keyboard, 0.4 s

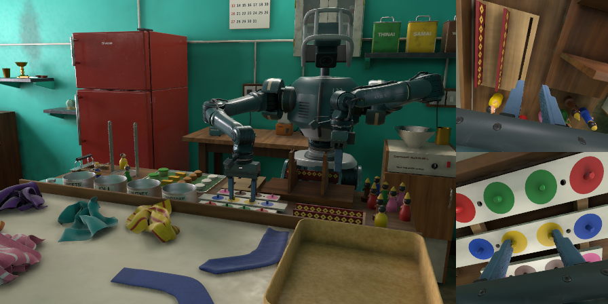R 50 437 1247, 0 100 0, -94 0 35, 65. L 353 320 1208, 0 100 0, 34 0 94, 26. Base. Camera 475, 0 22 98, 100 -1 0

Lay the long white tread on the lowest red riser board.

R> x10 L> d5 f54 s51
